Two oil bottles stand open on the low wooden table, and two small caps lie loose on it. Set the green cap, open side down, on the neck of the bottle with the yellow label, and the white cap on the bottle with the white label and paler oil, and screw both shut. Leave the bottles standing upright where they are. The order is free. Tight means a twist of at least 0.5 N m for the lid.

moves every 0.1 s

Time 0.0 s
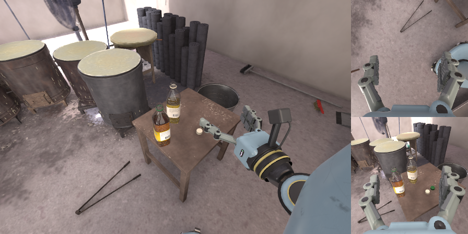C545 R531573318468515594595507531104e599526216 L383576260490591541599510501104e438552180

R500500500500500500460
R500500500499500500460
R500500500497500499460
R501501501495501498465
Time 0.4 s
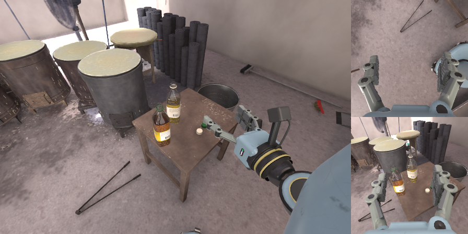C545 R532573318469517593595507531076e600526216 L383577260490591541599510501104e438552180

R501502502493501498500
R500502503492501498500
R500503504492501497500
R500504506491501497500
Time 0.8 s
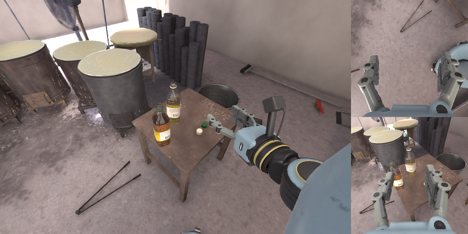C545 R532574320471528591596507528061e601526217 L383577260490591541599510501104e438552180

R500505507491501497500
R500506509490501497500
R500508510490501497500
R499509514489502497500
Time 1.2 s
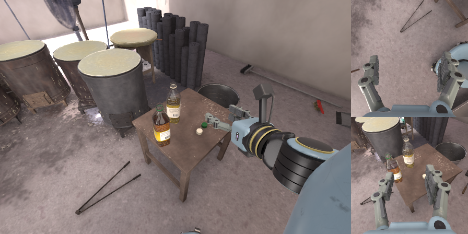C545 R532577324474542587596507526061e604528224 L383577260490591541599510501104e438552180

R500511517488502497500
R499512520486502497500
R500514524485503496500
R499516528485504496500
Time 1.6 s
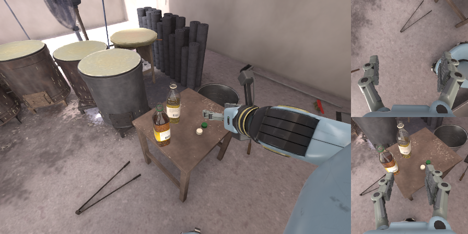C545 R531582333479559578598507521061e608533242 L383576260490591541599510501104e438552180

R499518531485504497500
R498518534485505497500
R498519537485505497500
R497519540485506498500
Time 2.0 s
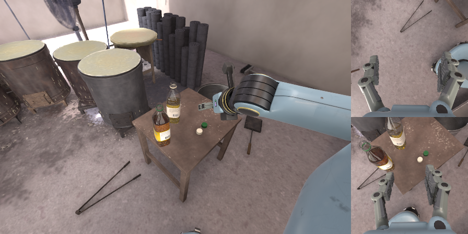C545 R531591348486575565599507513061e606537266 L383576260490591541599510501104e438552180

R496519543485506498500
R495516545485507499500
R496511545485508500500
R499505542484508500500
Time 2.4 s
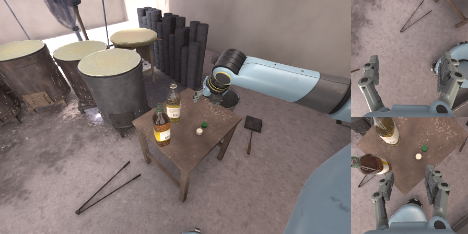C545 R529597366493587548600508501061e596539286 L383577260490591541599510501104e438552180

R503499539483507500500
R507495534483506500500
R509492531483506500500
R510492528482506499500
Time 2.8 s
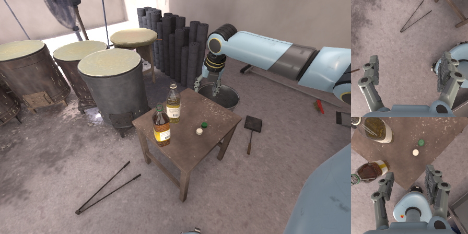C545 R532596380496597525599507490061e587536304 L383576260490591541599510501104e438552180

R511492527482505498500
R510494523484505498500
R508496518487504498500
R506500512491504499500
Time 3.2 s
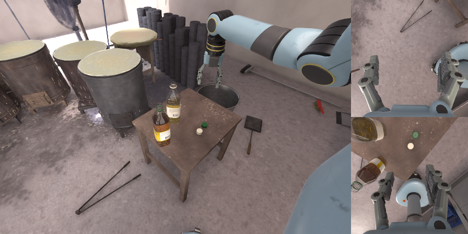C545 R535594389499600503599501483061e575531316 L383577260490591541599510501104e438552180

R504503508495503499500
R503503504498502499500
hold
hold
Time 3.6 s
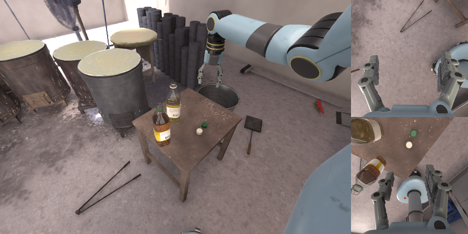C545 R536595391500600500598500481061e570530319 L383577260490591541599510501104e438552180

hold
R500502500 L500501500
R500505500e499505500 L500504500e500505500
R500509499e500510500 L500509499e500510500
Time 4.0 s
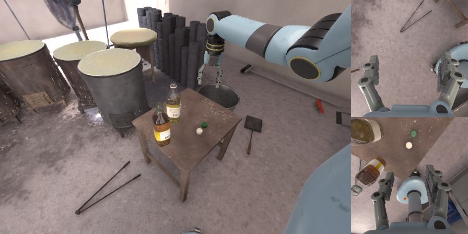C545 R536595391500600500598500481061e570529319 L383577260490591541599510501104e438551180

R500513499e501515500 L501514499e500515500
R500517500e500518501 L500517500e500519500
R500522500e499521501 L500522500e500522500
R501526500e498523500 L500526500e501523499
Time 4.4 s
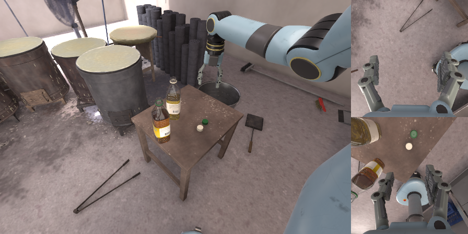C545 R536596391500600500598500481061e570529319 L383577260490591541599510501104e438551180

R501527500e498523500 L500527499e502523499
R500523499500500500500e499522500 L501523499e500522500
R500521499e500522501 L500521499e500522500
R500520500e501522501 L500521500e499522500
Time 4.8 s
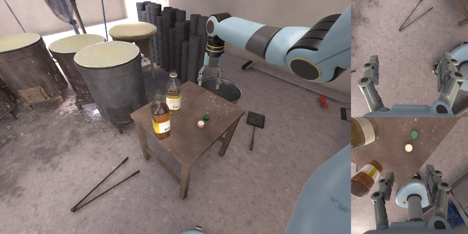C545 R536597390500600500598500481061e570529319 L383578259490591541599510501104e438551179

R500522500e501522501 L500522500e499523500
R500522500e500522501 L500522500e500523500
R500521500e501522501 L500521500e499522500
R500521500e501522501 L500521500e499522500
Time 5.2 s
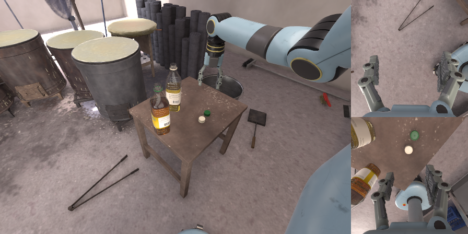C545 R537596390500600500598500481061e571529319 L383578259490591541599510501104e438551179

R500521499e501522501 L501521500e499522500
R500522499e501522500 L501522499e500522500
R501521500e501521501 L500521499e499522500
R501520500e501521501 L500521499e498522500
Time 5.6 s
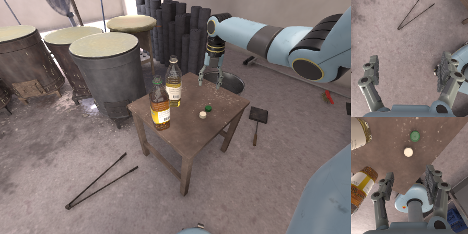C545 R537597390500600500598500481061e571529319 L383578259490591541599510501104e439551179

R500521500e501522501 L500521500e499522501
R500521499e501522501 L500521500e499522501
R500521499e501522501 L500521500e499522500
R501521500e501521501 L500521500e499522500
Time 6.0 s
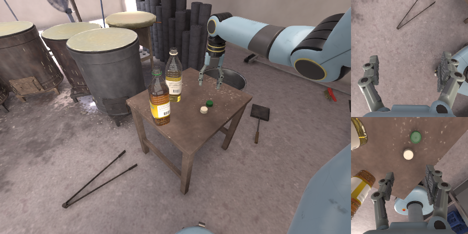C545 R537596390500600500598500481061e572529319 L384578259490591541599510501104e439551178

R500522500e500521501 L500521500e499522500
R500521500e501521501 L500520500e499522500
R500519500500500500500e501521502 L500520499e498522500
R500519500e502521502 L500520499e498522500
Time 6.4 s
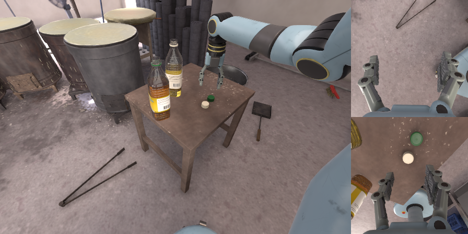C545 R538596390500600500598500481061e573529319 L384577258490591541599510501104e438551178

R500520500e501521501 L500521500e498522500
R500521500e502521501 L500521500e499522500
R500520500e502521501 L501520500e499522500
R500518500e503520502 L501518500e498522500
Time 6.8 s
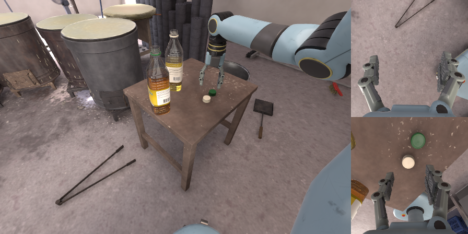C545 R538595389500600500598500481061e574528319 L384577258490591541599510501104e438551177

R500514500e505519502 L500514500e496521501
R500510500e504514502 L499510500e496516500
Le498508500
hold
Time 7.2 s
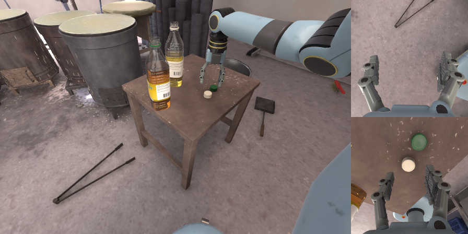C545 R538593389500600500598500481061e576528320 L384574258490591541599510501104e437552177

hold
hold
hold
hold
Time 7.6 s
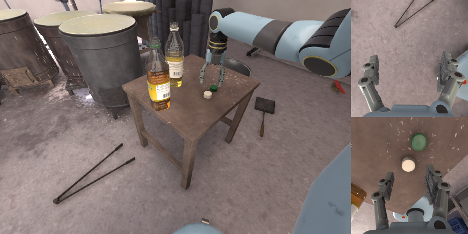C545 R538593389500600500598500481061e576528320 L384575258490591541599510501104e437552177

R499512499
R498524498
R497533497
R498533498
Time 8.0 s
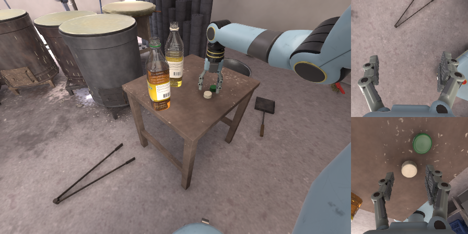C545 R537603388500600499598500481061e572531319 L384575258490591541599510501104e437552177

R499527498
R499518499
R500508500
hold
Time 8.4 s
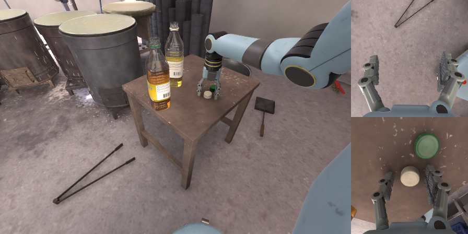C545 R537610388500600500598500481061e568533318 L384575258490591541599510501104e437552177

hold
R501500499501500500460
R500500500500500500460
R500500500500500500460
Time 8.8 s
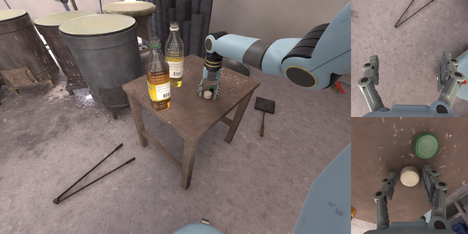C545 R537609388500600500598500481043e568533318 L384575258490591541599510501104e437552178

R500500500500500500460
R501500499500500500463
hold
hold
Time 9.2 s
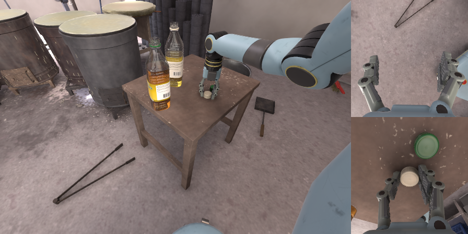C545 R537609388500600500598500481035e568533318 L384575258490591541599510501104e437552177

hold
R500492500501498500500
R498482501502495500500
R493468503504491501500
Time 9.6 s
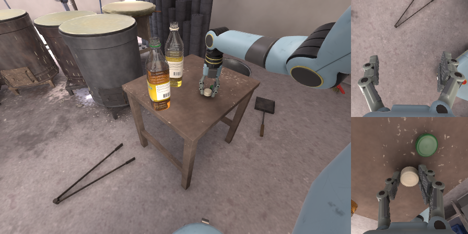C545 R536605388500600502599500486035e570533317 L384575258490591541599510501104e437552177

R488459504507488501500
R482452505510486502500
R478449507512485502500
R476449508513485501500
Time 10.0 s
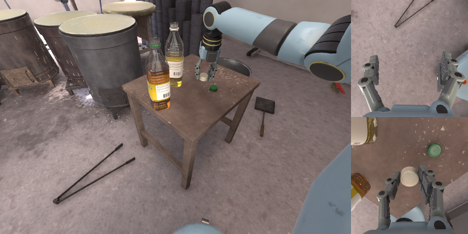C545 R529585391496598517600503506035e578530317 L384575258490591541599510501104e437552177

R474449508514485500500
R472449508515486500500
R471448509515488500500
R469447509513490500500
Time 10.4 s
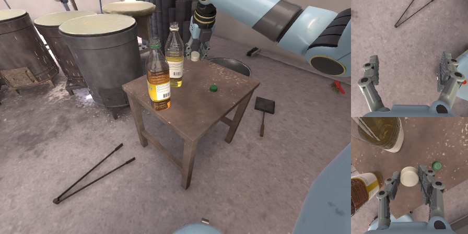C545 R517564395492593536597499524035e579527319 L384575258490591541599510501104e437552178

R467447509510493501500
R468449509504499503500
R470453511499506505500
R477462516492513507500
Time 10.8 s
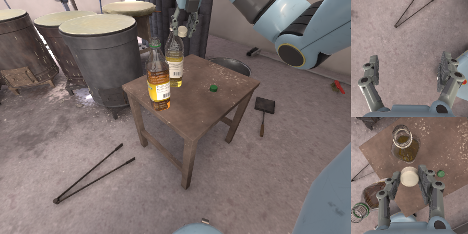C545 R505544399488591540597503523035e565527325 L384575258490591541599510501104e437552178

R483472519487518508500
R488481520485519508500
R490488518487517507500
R492494514491514505500
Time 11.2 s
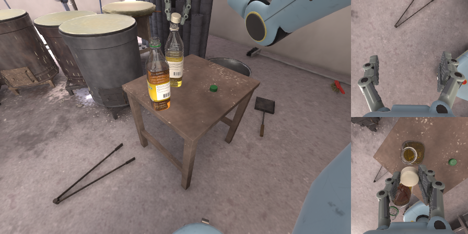C545 R500537407486596523599515496035e549518334 L384575258490591541599510501104e437552177

R492498509495510503500
R495500505499506501500
hold
hold
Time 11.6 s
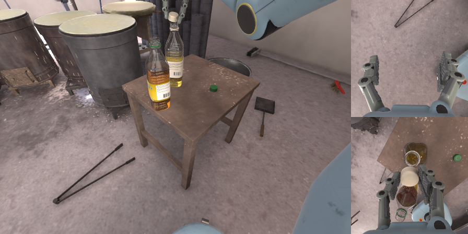C545 R498537409486597522598517488035e545516336 L384575258490591541599510501104e437552177

hold
hold
R502501505
R504503510
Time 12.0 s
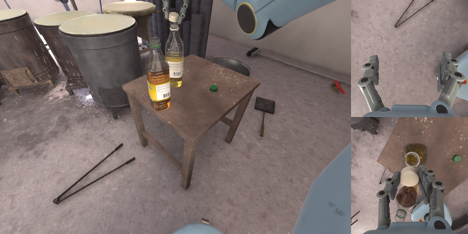C545 R498537410486597522598517488035e545516336 L384575258490591541599510501104e437552177

R504506513
R504507512
R501507508
R500506504
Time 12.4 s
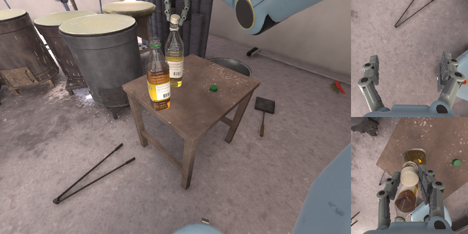C545 R499540414486597522598517488035e544514337 L384575258490591541599510501104e437552177

R498504503500500500500
R498501504
R497499504499500500500
R498500503498500499500
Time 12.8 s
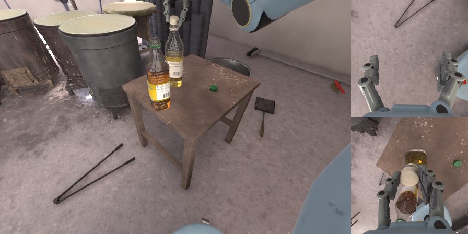C545 R498541416486597521598516488035e542513338 L384575258490591541599510501104e437552177

R499501502497500498500
R500502501495500496500
R500502500493500495500
R500503499491500494500
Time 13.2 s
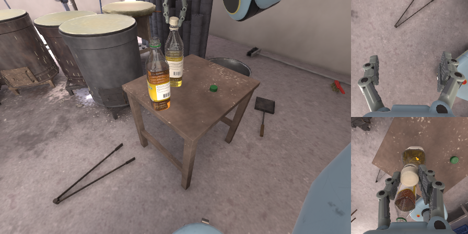C545 R498542416492599512599510487035e536508340 L384575258490591541599510501104e437552177

R500503499490500494500
R500503498491500494500
R501501499494500496500
hold
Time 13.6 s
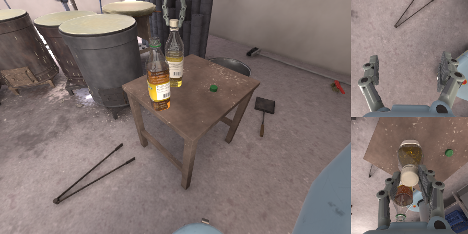C545 R498543416499600501599501487035e529499342 L384575258490591541599510501104e437552177

R500499500
hold
R500500500
R500503500
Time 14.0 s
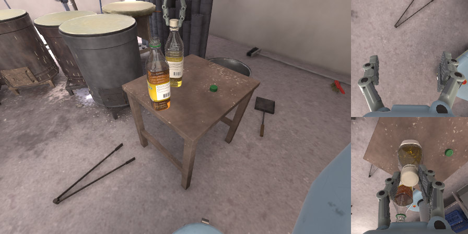C545 R498543416499600501599501487035e528499342 L384575258490591541599510501104e437552177

R500506500499502499500
R500507500499513499500
R501506500499526500500
R501506499499540500500
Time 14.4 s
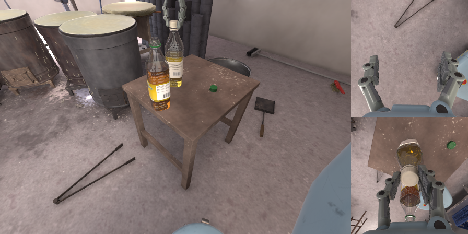C545 R498544416500600501593501463035e528498343 L384575258490591541599510501104e437552178

R501506499499550500500
R501506499499554500500
R502506499499555500500
R502506499499555500500
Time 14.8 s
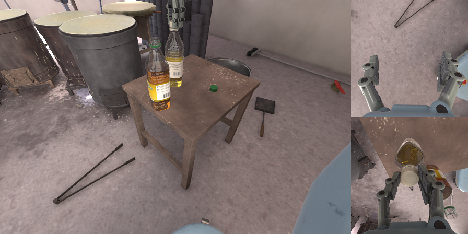C545 R498544416500600501543501410035e528498343 L384575258490591541599510501104e437552178

R502506498499555500500
R501506498499555500500
R501506498499555500500
R501506498499555500500
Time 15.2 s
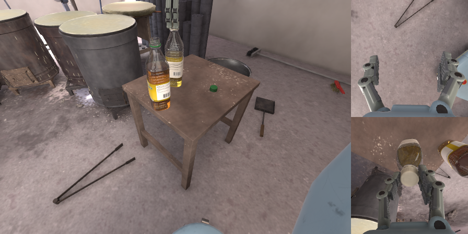C545 R498544416500600501467501405035e528499342 L384575258490591541599510501104e437552178

R501506498499555500500
R501507498498555500500
R500507498498555500500
R500507497499555500500
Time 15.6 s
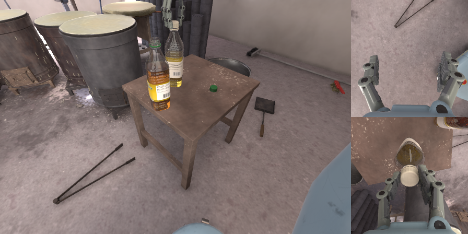C545 R498544416501600501411501455035e528499342 L384575258490591541599510501104e437552178

R500507497499555500500
R500507498499555501500
R499507499498555501500
R499507499499555501500
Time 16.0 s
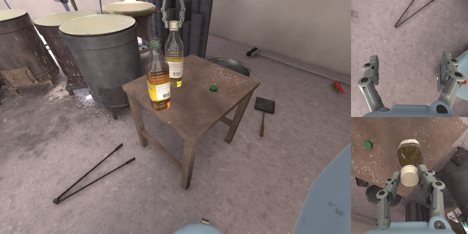C545 R498544416501600501405500530035e528499342 L384575258490591541599510501104e437552178

R499507498499554501500
R499507498499550501500
R499506499499544501500
R499501499499527501500
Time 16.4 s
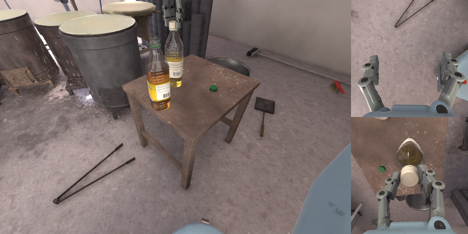C545 R498544415500600500443500582035e527498342 L384575258490591541599510501104e437552178

R499496499499511501500
R500491499
R500487500
R501487500
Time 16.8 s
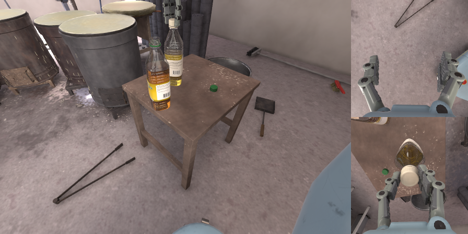C545 R498542415500600499447500585035e528498342 L384575258490591541599510501104e437552177

hold
hold
hold
R499495499 L501500500
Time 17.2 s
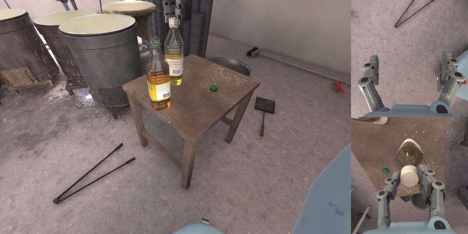C545 R498542415500600499447500585035e528497342 L384575258490591541599510501104e437552177

R497491498501498500500 L502501505502502499500
R493487497500495500500 L504503511503504498500
R483484493500491500500 L506505518505507496500
R472485487500488500500 L508506524507509495500
